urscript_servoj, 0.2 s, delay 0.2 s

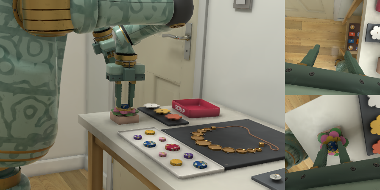R joints 103 -3 -108 94 -113 85 -12, 397 75 57, 0 0 -100, 99 -11 0, 27. L joints 59 68 -51 128 -152 109 10, 457 316 115, 31 3 -95, -13 -99 -7, 66. Torso joints 273. Base. Camera -142 -1110 386, 44 87 -23, 90 -44 4
servoj([1.7972, -0.0452, -1.8925, 1.6363, -1.9713, 1.4783, -0.2170]) # right
rq_move(193) # right
servoj([1.0297, 1.1859, -0.8848, 2.2284, -2.6479, 1.8953, 0.1689]) # left
rq_move(102) # left
set_torso([0.273])
set_base([0.000, 0.000, 0.0000])

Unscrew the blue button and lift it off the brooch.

servoj([1.8612, -0.0694, -1.9566, 1.6336, -1.8714, 1.3880, -1.0672]) # right
rq_move(208) # right
set_base([0.000, 0.000, -0.0002])
